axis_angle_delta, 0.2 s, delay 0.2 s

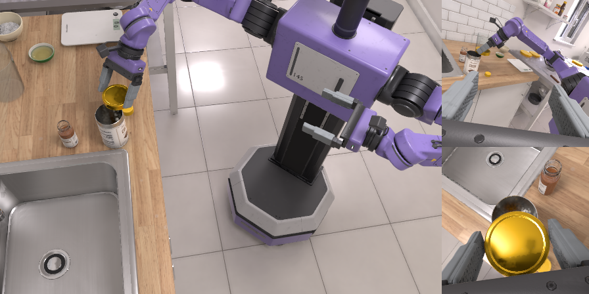R 522 -434 172, 58 -1 -82, -2 -100 0, 84. L 349 71 323, 5 -100 -7, -98 -7 19, 94. Camera 983 172 1079, -46 -26 -85, -57 82 6

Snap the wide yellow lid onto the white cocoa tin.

right position: 2.0 0.0 -0.9; rotation: 0.01 -0.99 0.12 5.1; gripper: 7.4
left position: 0.0 0.0 0.0
